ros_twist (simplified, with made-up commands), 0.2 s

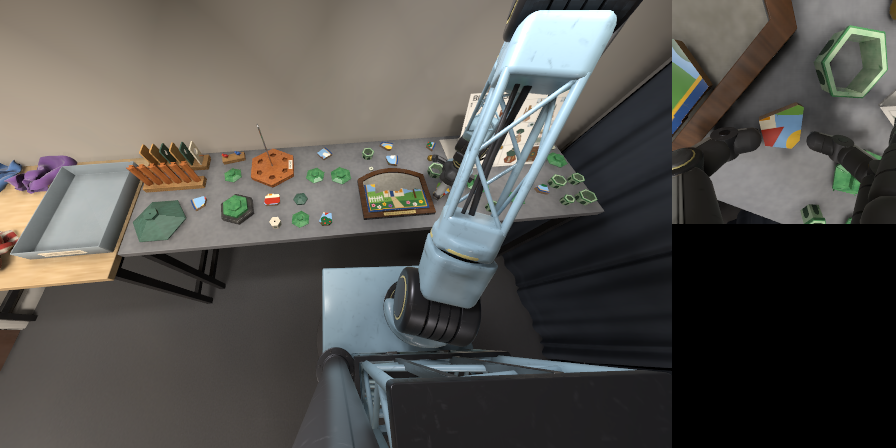R 556 -276 23, 10 -12 -99, 69 -71 16, 50, tips 0 -37 159, 30 125 157, 0 36 161, -30 125 157. Base. Head -2 63. Camera 4 201 804, 45 -1 -89, -3 -100 0

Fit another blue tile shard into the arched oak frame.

twist: {linear: {x: 0.000, y: -0.002, z: -0.044}, angular: {x: 0.00, y: 0.00, z: 0.00}}
gripper: {position: 0.050}
thumb: {thumb_x: 0.000, thumb_y: 0.000, thumb_z: 0.000}
index: {index_x: 0.000, index_y: 0.000, index_z: 0.000}
middle: {middle_x: 0.000, middle_y: 0.000, middle_z: 0.000}
ring: {ring_x: 0.000, ring_y: 0.000, ring_z: 0.000}
cmd_vel: {linear: {x: 0.000, y: 0.000}, angular: {z: 0.00}}
head: {pan: 0.00, tilt: 0.00}
